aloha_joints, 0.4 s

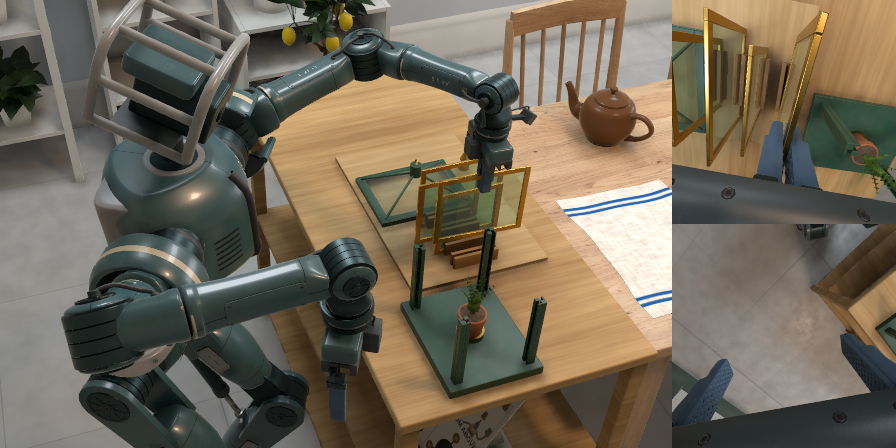R joints -13 128 31 104 -51 93 -150, 380 -330 335, 0 0 -100, 0 100 0, 110. L joints 107 44 -99 77 -78 96 59, 537 289 217, -1 0 -100, 45 -89 -1, 5. Torso joints 350. Base. Camera 522 -1129 1321, -14 74 -66, 98 19 0
[1.876, 0.772, -1.735, 1.345, -1.369, 1.675, 1.033, 0.04, -0.231, 2.241, 0.541, 1.812, -0.883, 1.617, -2.620, 1.00, 0.350, 0.000, 0.000, 0.000]

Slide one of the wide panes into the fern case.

[1.964, 0.708, -1.668, 1.271, -1.330, 1.810, 0.765, 0.00, -0.229, 2.239, 0.540, 1.814, -0.884, 1.617, -2.620, 1.00, 0.350, 0.000, 0.000, 0.000]
